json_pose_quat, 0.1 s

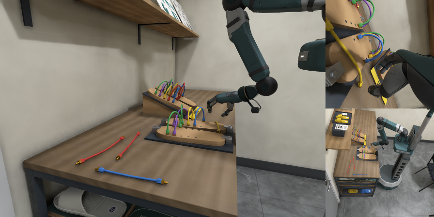R 429 -61 72, 42 -39 -82, 90 29 33, 46, tips 15 16 124, 23 78 125, 6 78 125. Base. Camera 219 822 307, 48 -84 -25, -87 -50 1
{"arm": {"position": [0.429, -0.061, 0.072], "rotation": [0.301, 0.594, 0.746, -0.021], "gripper": 0.046, "thumb": [0.015, 0.016, 0.124], "index": [0.023, 0.078, 0.125], "middle": [0.006, 0.078, 0.125]}, "base": [0.000, 0.000, 0.000]}

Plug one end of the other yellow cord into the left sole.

{"arm": {"position": [0.431, -0.062, 0.048], "rotation": [0.284, 0.583, 0.760, -0.043], "gripper": 0.024, "thumb": [0.015, 0.028, 0.124], "index": [0.024, 0.066, 0.125], "middle": [0.006, 0.067, 0.125]}}
